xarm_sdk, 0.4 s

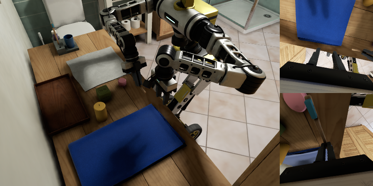R 368 133 80, -1 45 -89, -100 -6 -1, 8. L 363 325 157, 0 1 -100, 0 -100 -1, 40. Base. Camera 711 786 794, -32 -60 -73, -88 48 -1
right.set_servo_cartesian([368.2, 132.6, 80.4, -179.1, 26.8, -86.4])
right.set_gripper_position(61)
left.set_servo_cartesian([362.7, 325.1, 156.6, -179.5, 0.1, -0.2])
left.set_gripper_position(312)
base.move(0.0, 0.0, 0.0)

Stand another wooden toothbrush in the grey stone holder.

right.set_servo_cartesian([411.8, 20.4, 94.2, -176.8, 14.6, -72.9])
right.set_gripper_position(3)
left.set_servo_cartesian([360.5, 330.0, 157.3, -179.8, 0.1, -0.2])
